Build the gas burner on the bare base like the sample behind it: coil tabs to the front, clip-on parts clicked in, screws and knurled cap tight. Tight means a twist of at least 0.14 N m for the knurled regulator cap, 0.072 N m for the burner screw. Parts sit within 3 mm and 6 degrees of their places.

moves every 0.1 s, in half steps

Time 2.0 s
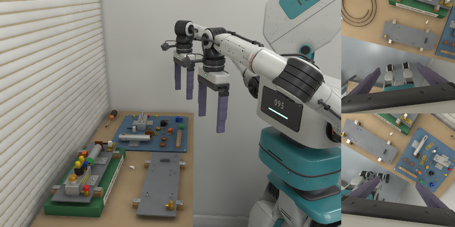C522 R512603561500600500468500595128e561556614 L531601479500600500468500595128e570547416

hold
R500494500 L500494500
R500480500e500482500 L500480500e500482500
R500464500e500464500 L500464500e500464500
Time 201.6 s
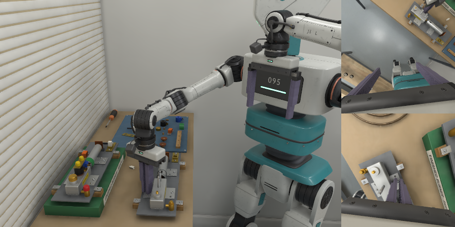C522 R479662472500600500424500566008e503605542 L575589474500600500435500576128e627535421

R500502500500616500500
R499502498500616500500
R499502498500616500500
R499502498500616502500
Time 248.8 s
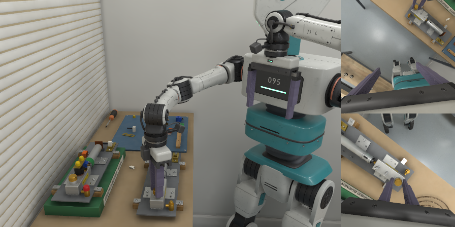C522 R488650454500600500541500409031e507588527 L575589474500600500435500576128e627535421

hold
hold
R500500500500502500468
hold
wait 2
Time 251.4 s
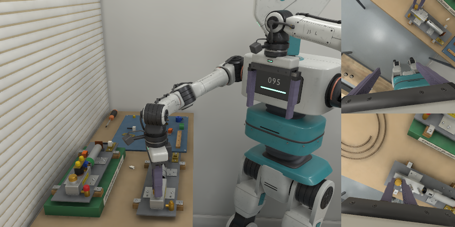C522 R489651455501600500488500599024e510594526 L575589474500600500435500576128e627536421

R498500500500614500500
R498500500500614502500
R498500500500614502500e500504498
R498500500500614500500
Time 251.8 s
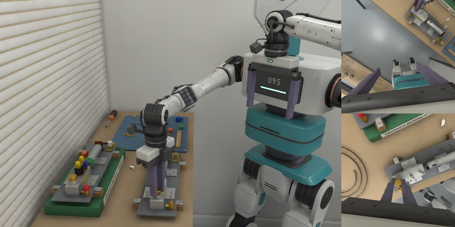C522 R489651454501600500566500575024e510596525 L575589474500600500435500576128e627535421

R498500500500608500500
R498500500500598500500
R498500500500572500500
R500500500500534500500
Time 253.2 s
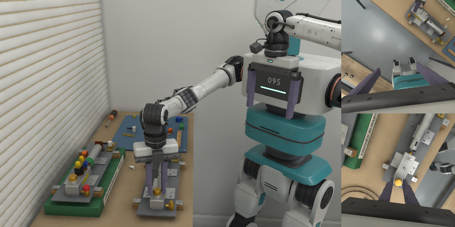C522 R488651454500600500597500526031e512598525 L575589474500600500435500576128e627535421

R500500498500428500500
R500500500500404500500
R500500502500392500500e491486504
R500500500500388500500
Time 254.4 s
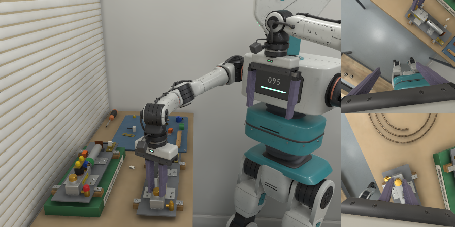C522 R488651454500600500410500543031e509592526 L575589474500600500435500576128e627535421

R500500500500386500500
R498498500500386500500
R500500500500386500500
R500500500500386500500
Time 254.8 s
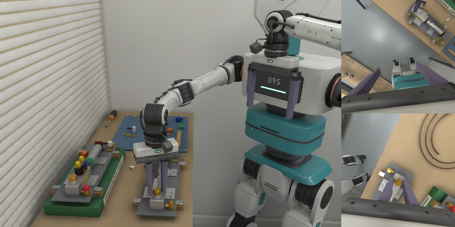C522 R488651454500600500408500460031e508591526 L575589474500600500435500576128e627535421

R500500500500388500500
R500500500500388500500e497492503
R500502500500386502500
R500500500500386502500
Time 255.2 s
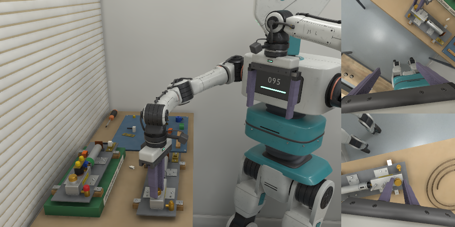C522 R488651454500600500469500405031e508590527 L575589474500600500435500576128e627535421

R500500500500388500500
R500498500500396500500
R500500500500412500500e496488501
R500500500500448500500
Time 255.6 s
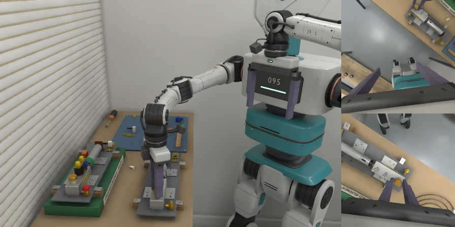C522 R488651454500600500538500407031e507588527 L575589474500600500435500576128e627535421

R498500500500482500500
hold
hold
R502500500500502500468
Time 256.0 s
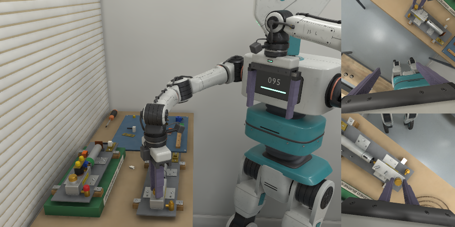C522 R488651454500600500541500409031e507588527 L575589474500600500435500576128e627536421

hold
R500500500500500500500
hold
hold
hold
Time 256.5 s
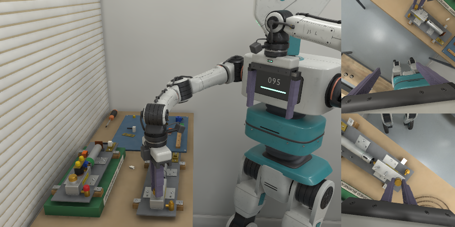C522 R488651455500600500541500409024e507588527 L575589474500600500435500576128e627536421

R500500500500506500500
R500500500500536500500
R500500500500572500500
R500500500500596500500
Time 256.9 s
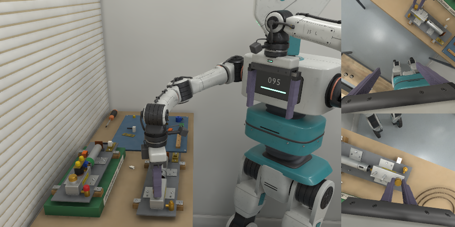C522 R488651455500600500505500400024e507588527 L575589474500600500435500576128e627536421

R500500500500608500500
R500500500500612500500
R500500500500614500500
R500500500500614500500
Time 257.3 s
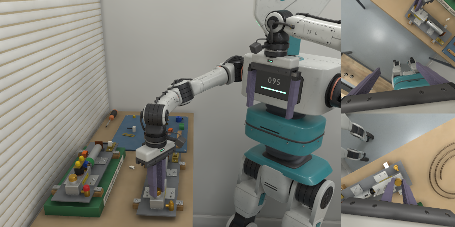C522 R488651455500600500429500429024e508590527 L575589474500600500435500576128e627536421

R500500500500614500500e500498498
R500500500500614500500
R500500500500614500500
R500500500500612500500
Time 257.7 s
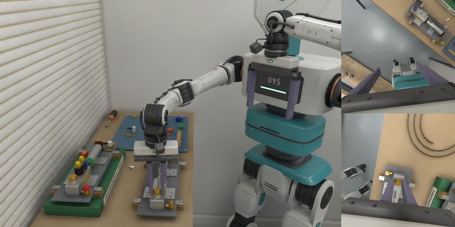C522 R488651455500600500400500507024e508591526 L575589474500600500435500576128e627535421

R500500500500612500500
R500500500500614500500
R500500500500614500500
R500500500500614500500e502506500
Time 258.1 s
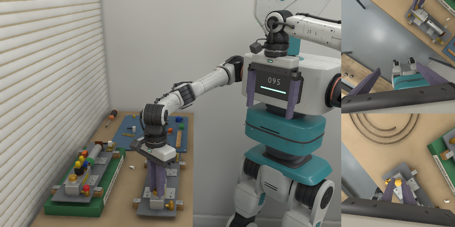C522 R488651455500600500439500579024e509593526 L575589474500600500435500576128e627535421

R500500500500614500500
R500500500500614500500
R500500500500614500500
R500500500500614500500e502506500
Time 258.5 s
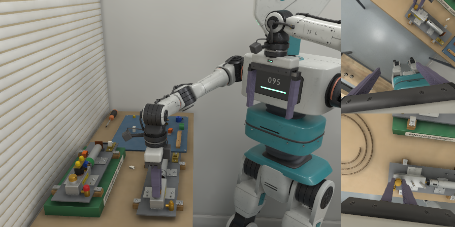C522 R488651455501600500520500598024e510595525 L575589474500600500435500576128e627535421

R500500500500614500500
R500500500500612500500
R500500500500612500500
R500500500500604500500
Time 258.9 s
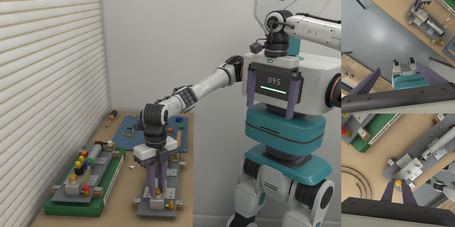C522 R488651455500600500586500551024e511597525 L575589474500600500435500576128e627535421

R500500500500588500500e503504497
R500500500500552500500
R500500500500518500500
hold
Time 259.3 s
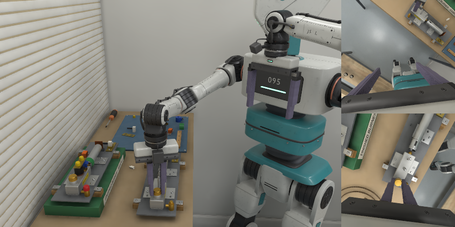C522 R488651455500600500598500521024e511598525 L575589474500600500435500576128e627535421

hold
R500500500500500500510
R500500500500500500507
hold
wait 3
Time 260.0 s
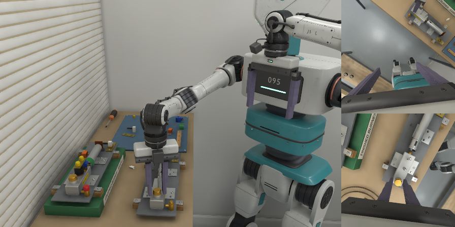C522 R488651455500600500598500521034e511598525 L575589474500600500435500576128e627535421

R500500498500480500500
R500500498500444500500
R500500500500414500500
R498500501500398500500
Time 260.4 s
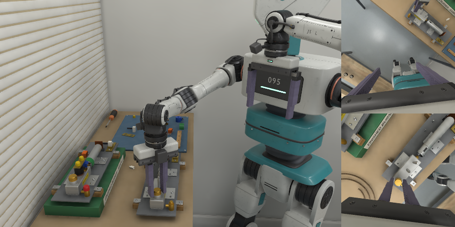C522 R488651454500600500583500555031e511597525 L575589474500600500435500576128e627535421

R500500500500390500500
R500500500500386500500e493486504
R500498500500386500500
R500498500500388500500
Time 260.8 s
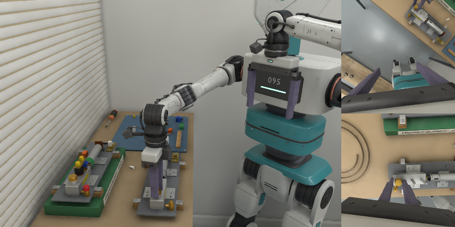C522 R488651454500600500515500599031e510594526 L575589474500600500435500576128e627535421

R500502500500388500500
R500500502500386500500
R500500500500386500500
R500500500500386500500
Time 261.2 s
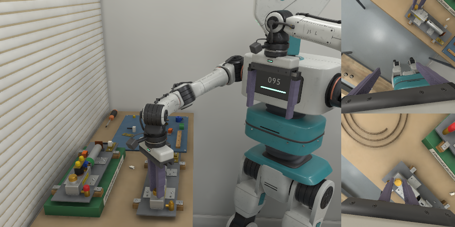C522 R488651455500600500436500577031e509593526 L575589474500600500435500576128e627535421

R500500500500386500500e494484501
R500500500500386500500
R500500500500388500500
R500500500500388500500
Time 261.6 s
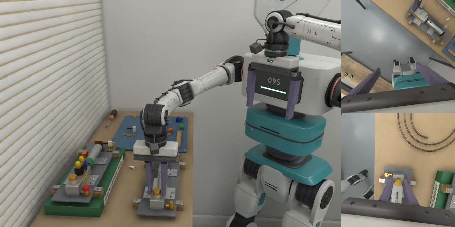C522 R488651454500600500400500502031e508591526 L575589474500600500435500576128e627535421

R500500500500386502500
R500500500500386502500
R500500500500386500500
R500500500500386500500
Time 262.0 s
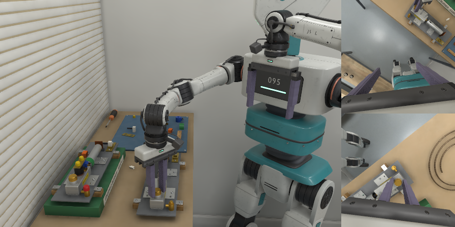C522 R488651454500600500433500426031e508590527 L575589474500600500435500576128e627535421

R500500500500386500500
R500500500500388500500e496486501
R500500500500394500500
R498498500500402500500
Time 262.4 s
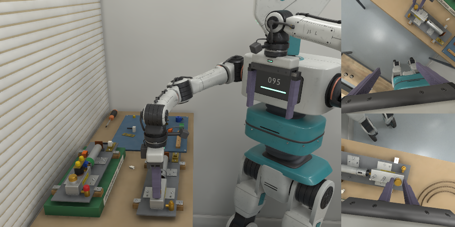C522 R488651454500600500509500400031e507588527 L575589474500600500435500576128e627535421

R500500500500428500500
R500500500500466500500
hold
hold
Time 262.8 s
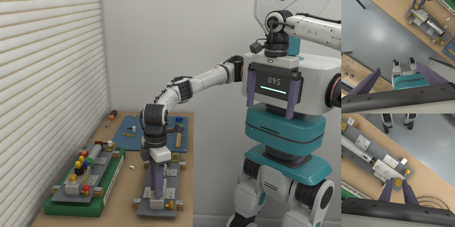C522 R488651455500600500541500409031e507588527 L575589474500600500435500576128e627535421

hold
R502500499500500500468
hold
R500500500
hold
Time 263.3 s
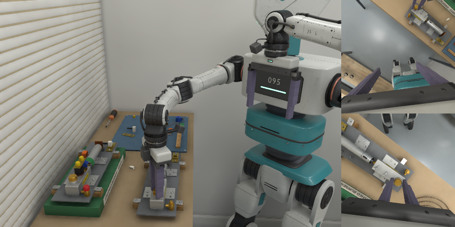C522 R488651454500600500541500409025e507588527 L575589474500600500435500576128e627535421

hold
hold
R500500500500520500500
R500500500500556500500
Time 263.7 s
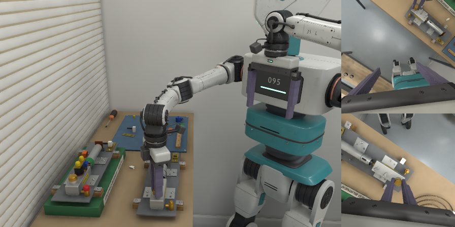C522 R488651455500600500530500405025e507588527 L575589474500600500435500576128e627535421

R500500500500586500500
R500500500500602500500
R500500500500610500500
R500500500500614500500e500500500
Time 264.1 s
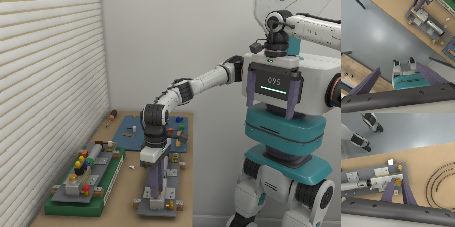C522 R488651455500600500455500411025e508590527 L575589474500600500435500576128e627535421

R500500500500614500500
R500500500500614500500
R500500500500614500500
R500500500500614500500
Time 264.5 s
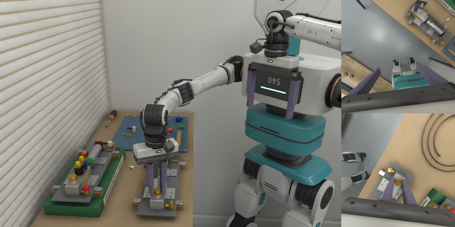C522 R488651455500600500403500475025e508591527 L575589474500600500435500576128e627536421

R500500500500612500500
R500500500500612500500
R500500500500614500500e500500500
R500500500500614500500
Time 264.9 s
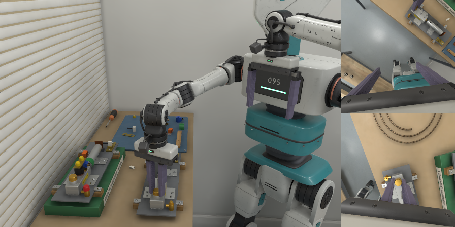C522 R488651455500600500417500556025e509592526 L575589474500600500435500576128e627535421

R500500500500614500500
R500500500500614500500
R500500500500614500500
R500500500500614500500
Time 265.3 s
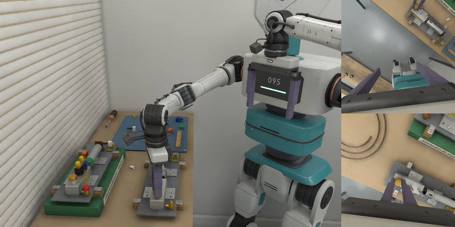C522 R488651455500600500487500599025e509594526 L575589474500600500435500576128e627535421

R500500500500614500500
R500500500500614500500e501502494
R498500500500616500500
R498500500500616500500
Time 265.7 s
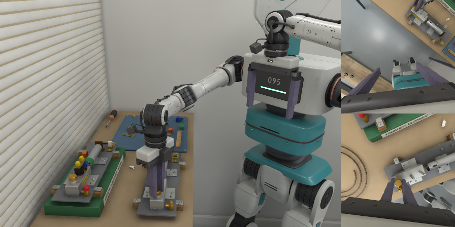C522 R488651455500600500565500576026e510595525 L575589474500600500435500576128e627535421

R500500498500610500500
R500500498500602500500
R500500498500574500500
R500500500500536502500
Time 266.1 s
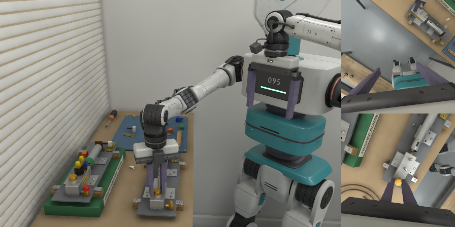C522 R488651454500600500597500524025e512597524 L575589474500600500435500576128e627535421

hold
R500500502500504500500
hold
R500500502500502500517
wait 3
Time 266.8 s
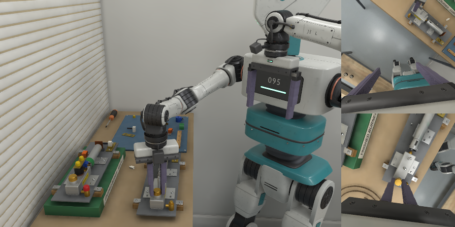C522 R488651454500600500597500522024e512598525 L575589474500600500435500576128e627535421

hold
hold
hold
hold
R500480500
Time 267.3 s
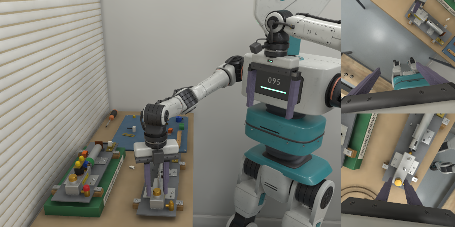C522 R488651455500600500598500522041e512598525 L575589474500600500435500576128e627535421

R500458502
R500442518500492500500e480476516
R500442543500482500500
R499460580500470500500
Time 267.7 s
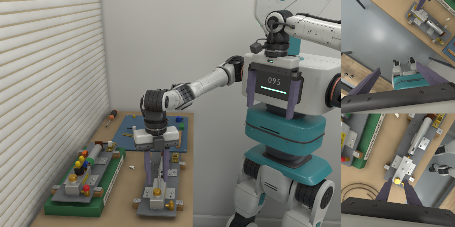C522 R488640459499600499596501528041e507595529 L575589474500600500435500576128e627535421

R501488609500460498500e441518609
R499506623502452499500e435492635
R501512626502446499500e444470641
R503516624502444499500e460460643
